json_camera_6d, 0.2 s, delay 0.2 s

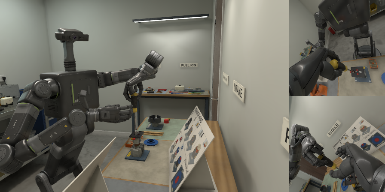R -98 52 956, 51 -17 84, 86 7 -51, 60, tips 15 9 124, 21 85 126, 4 84 125, -12 85 121, -28 87 109. L -52 13 1008, 2 98 20, 99 -5 14, 26, tips 15 -27 124, 24 -67 125, 6 -68 125, -10 -43 56, -22 -42 51. Base. Camera 1420, -3 -98 -20
{"right": {"position": [-0.098, 0.052, 0.956], "rotation": [-0.024, -0.983, -0.183, 0.858, 0.074, -0.508], "gripper": 0.060, "thumb": [0.015, 0.009, 0.124], "index": [0.021, 0.085, 0.126], "middle": [0.004, 0.084, 0.125], "ring": [-0.012, 0.085, 0.121], "little": [-0.028, 0.087, 0.109]}, "left": {"position": [-0.052, 0.013, 1.008], "rotation": [-0.145, -0.198, 0.969, 0.989, -0.052, 0.137], "gripper": 0.026, "thumb": [0.015, -0.027, 0.124], "index": [0.024, -0.067, 0.125], "middle": [0.006, -0.068, 0.125], "ring": [-0.010, -0.043, 0.056], "little": [-0.022, -0.042, 0.051]}, "base": [0.000, 0.000, 0.000]}

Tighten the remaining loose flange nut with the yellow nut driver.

{"right": {"position": [-0.099, 0.052, 0.956], "rotation": [-0.025, -0.983, -0.183, 0.858, 0.073, -0.508], "gripper": 0.061, "thumb": [0.015, 0.009, 0.124], "index": [0.021, 0.085, 0.126], "middle": [0.004, 0.085, 0.125], "ring": [-0.012, 0.085, 0.121], "little": [-0.028, 0.087, 0.109]}, "left": {"position": [-0.053, 0.012, 1.008], "rotation": [-0.140, -0.196, 0.971, 0.990, -0.055, 0.132], "gripper": 0.032, "thumb": [0.015, -0.023, 0.124], "index": [0.024, -0.070, 0.125], "middle": [0.006, -0.071, 0.126], "ring": [-0.011, -0.042, 0.056], "little": [-0.022, -0.042, 0.051]}, "base": [0.000, 0.000, 0.000]}
